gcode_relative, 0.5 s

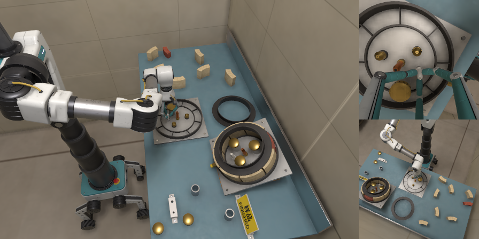R 495 66 59, -3 -2 -100, -99 13 3, 13, tips 0 -11 199, 12 7 200, -12 8 199. Base. Camera 448 -791 1086, 8 62 -78, 98 -18 -4

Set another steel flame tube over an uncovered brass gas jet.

G91 G1 X-0.3 Y-0.4 Z-0.9 A0.0 B0.0 C0.0 S24.1
M100 (thumb) 0.0 -6.5 1.0
M100 (index) 2.2 2.2 0.0
M100 (middle) -2.9 1.2 0.0
